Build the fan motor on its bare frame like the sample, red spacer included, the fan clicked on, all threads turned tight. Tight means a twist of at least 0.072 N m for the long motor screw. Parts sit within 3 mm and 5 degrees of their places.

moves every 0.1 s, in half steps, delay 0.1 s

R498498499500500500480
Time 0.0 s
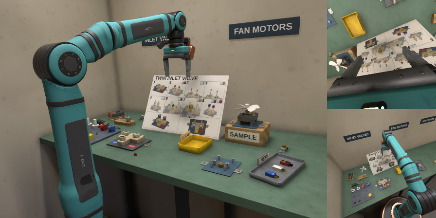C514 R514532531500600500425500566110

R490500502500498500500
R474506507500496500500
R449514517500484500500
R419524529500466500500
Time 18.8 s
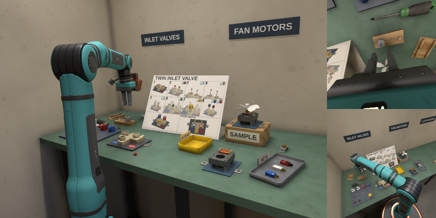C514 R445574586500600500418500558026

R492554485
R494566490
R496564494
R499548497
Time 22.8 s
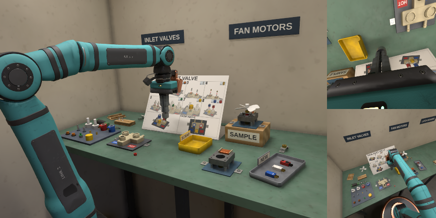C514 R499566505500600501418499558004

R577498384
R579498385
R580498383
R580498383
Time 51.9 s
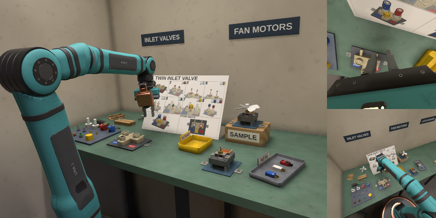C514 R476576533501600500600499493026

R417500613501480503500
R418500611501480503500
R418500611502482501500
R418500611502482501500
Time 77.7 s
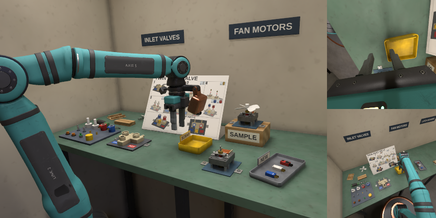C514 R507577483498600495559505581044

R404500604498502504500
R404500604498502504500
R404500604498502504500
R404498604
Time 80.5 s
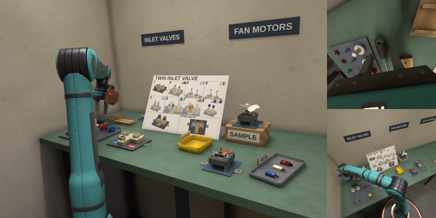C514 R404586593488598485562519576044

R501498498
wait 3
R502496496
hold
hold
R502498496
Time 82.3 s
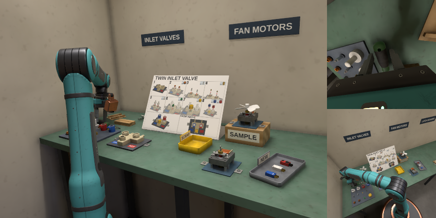C514 R402598591488598485562519576044

hold
hold
hold
R501498498500500500460
R501496498500500500460
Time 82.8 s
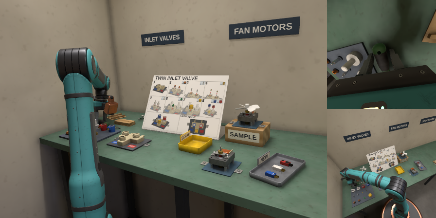C514 R402600591488598485562519576044

R501496498500500500462
hold
hold
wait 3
R499482497
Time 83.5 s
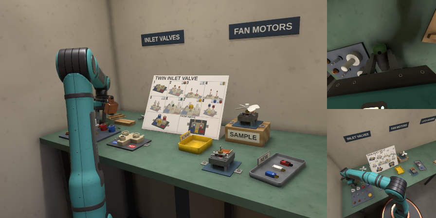C514 R402600591488598485562519576031

R499462497
R502434496502500501500
R506412492
R519396476504500504500
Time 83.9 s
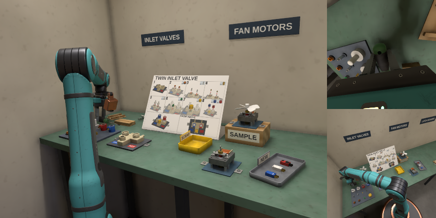C514 R402593591488598486562519576031

R536392455506500505500
R556408432510500507500
R571432415510500507500
R583454405510500507500
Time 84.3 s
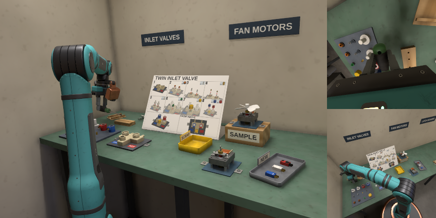C514 R409577583485598490561518577031

R587468400510500507500
R588474398511500505500
R586476398513500506500
R586476398513500506500
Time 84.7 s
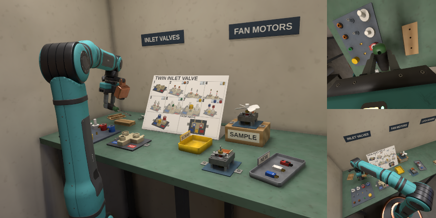C514 R424571567480598496560516578031

R588474398512500508500
R588474398510500507500
R588476398510500507500
R586476398513500506500
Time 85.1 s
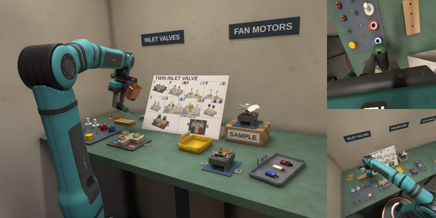C514 R439567549474597503560513579031

R588476398513500506500
R586476398513500506500
R588476398510498507500
R588476398510498507500
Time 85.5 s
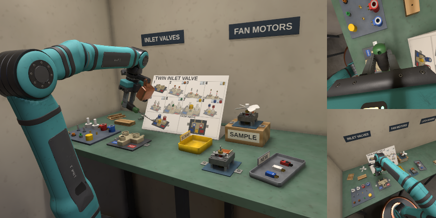C514 R455564532470595511559510580031

R588476398512500508500
R587476400513500506500
R584476401511500505500
R586478402511500505500
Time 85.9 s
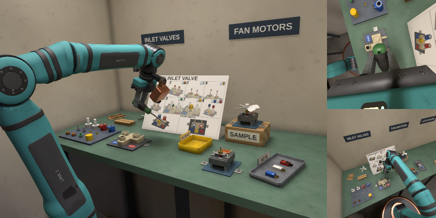C514 R470560515465592518558506581031

R587478400510500507500
R588476398510500507500
R588476398508500506500
R588476398508498506500
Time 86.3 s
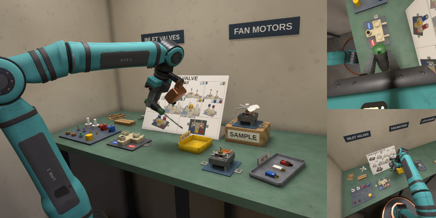C514 R485556498461589525558503581031

R588476398508498506500
R588480398508498506500
R584486401508500506500
R568508420506500505500
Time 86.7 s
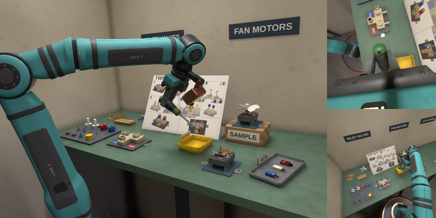C514 R500553482457586529558501582031

R547532445504500504500
R526560470
R511576487
R503574495
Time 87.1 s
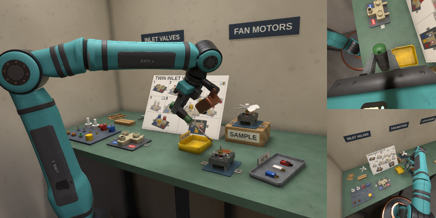C514 R509559473455583532558500581031

R499560497
R498536499
R498518499
hold
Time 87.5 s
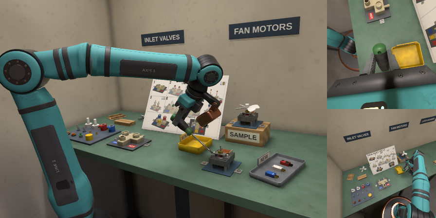C514 R509569472455583532558500581031

hold
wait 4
R496498500
hold
hold
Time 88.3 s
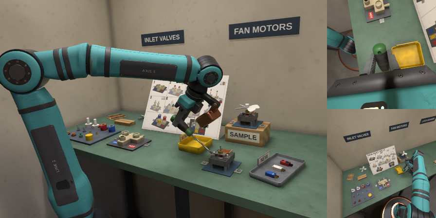C514 R509570472455584532558500581031

hold
R505490494498500495508
R515478487494500490500
R531462477488500483500
R545450467483500476500
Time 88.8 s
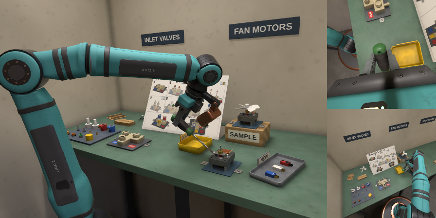C514 R509568472457585531558500582032

R557444457479500470500
R565444450477500466500
R571448446475500465500
R578456442473500464500
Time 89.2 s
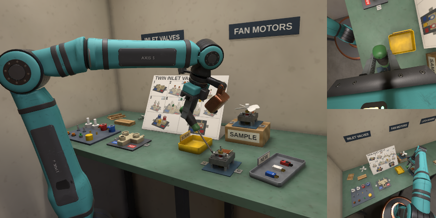C514 R519560465471593521558500582032

R578466441473500464500
R576474441475500465500
R561482452480498472500
R544490466486498479500
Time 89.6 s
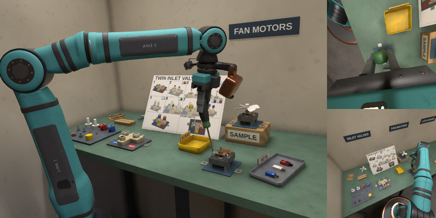C514 R532554456491599507558500582032

R525496481490500488500
hold
R502498496
hold
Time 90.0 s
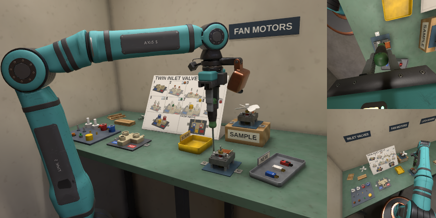C514 R539553451499600500558500582032

hold
R498498499499500497490
hold
hold
hold
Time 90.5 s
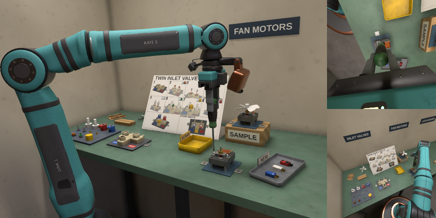C514 R539553451500600500558500582031

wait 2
R496490500
R493480501
R493470501500496500500
R495464502500486500500
R497462501500454500500
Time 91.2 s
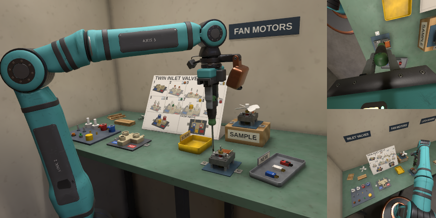C514 R538550452500600500557500582031

R498460499500420500500
R496462498502392501500
R497462496502380501500
R497464496500376500500
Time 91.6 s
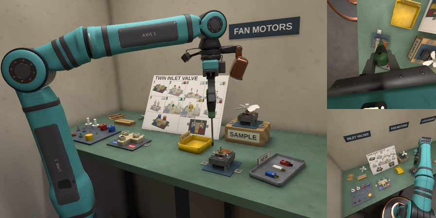C514 R538543452500600500512500599031

R497466496500376500500
R496468494500374500500
R497472492500374500500
R495482487500374500500
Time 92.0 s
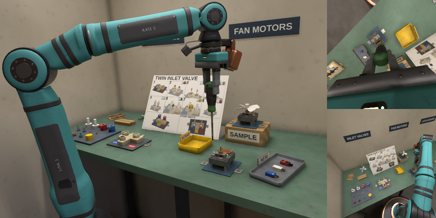C514 R538538451500600500441500581031

R494494481500376500500
R494510481500374500500
R495522487500376500500
R496530494499376502500
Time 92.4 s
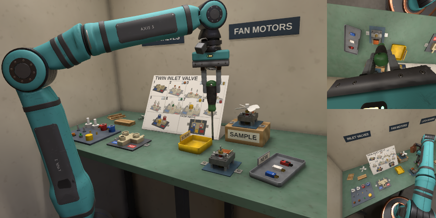C514 R537538448500600500402500519031

R497532496499382502500
R497532496500408500500
R496528498500442500500
R496520498500472500500
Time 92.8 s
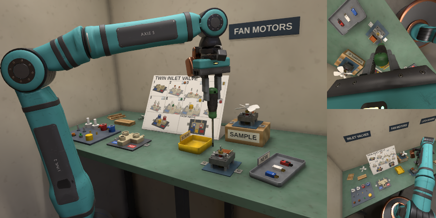C514 R537544448500600500410500456031

hold
R498500499500496500500
hold
hold
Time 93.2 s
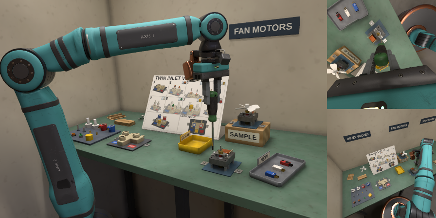C514 R537546448500600500414499449031

hold
R500498496
R503500490501500498500
R503502490
R501504494
R498506499
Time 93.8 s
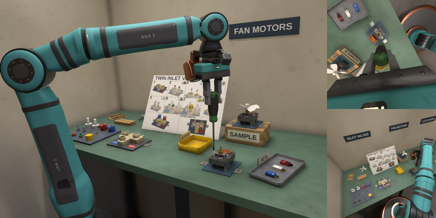C514 R538546447500600500414500449031

R498508499
R496508498
R496508498500508500500
R498506499500544500500
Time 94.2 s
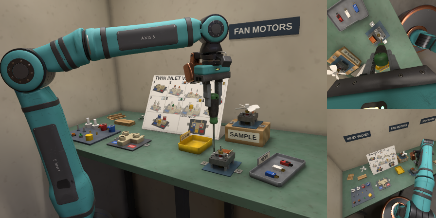C514 R538548447500600500414500449031

R500506500500588500500
R500506500500618500500
R498506499500632500500
R498506499501634498500
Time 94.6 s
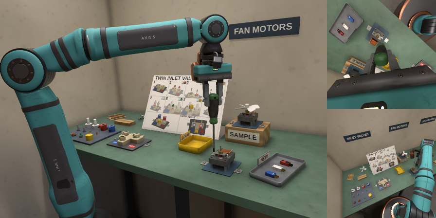C514 R538548447500600500401500487031

R498506499501636498500
R498504499500636500500
R499504497500636500500
R499504497500636500500
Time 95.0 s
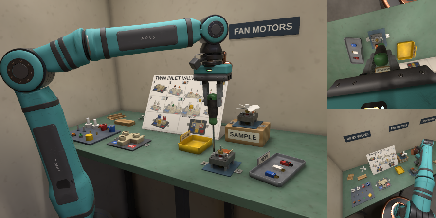C514 R538548447500600500422500563031

R498504499500636500500
R498504499500636500500
R498504499500636500500
R498504499500636500500
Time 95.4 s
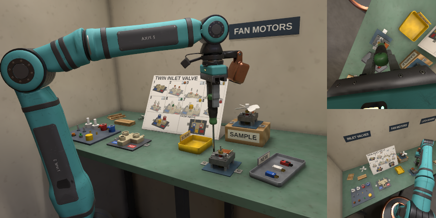C514 R538548446500600500491500600031

R498504499500636500500
R498504499500636500500
R498504499500636500500
R496504498500636500500
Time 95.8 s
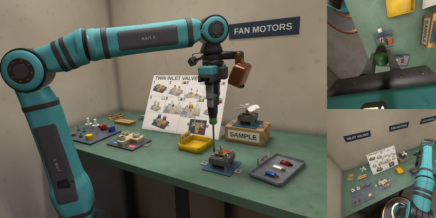C514 R538548446500600500566500575031

R496504498500636500500
R498504499500636500500
R498504499500636500500
R498504499500636500500
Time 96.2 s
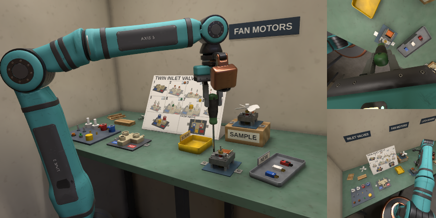C514 R538548446500600500600500504031

R498504499500634500500
R498504499500634500500
R498504499500632500500
R498504499500600500500
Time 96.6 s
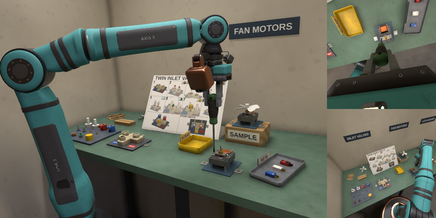C514 R538548446500600500572500431031

R498504499501556498500
hold
R498504499500506500500
hold
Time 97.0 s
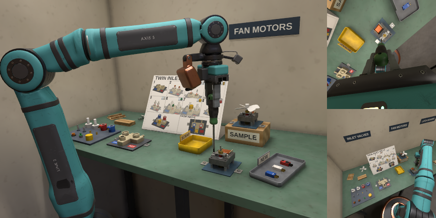C514 R538548446500600500536500407031

hold
R498496499
R498490499500492500500
R498490499500456500500
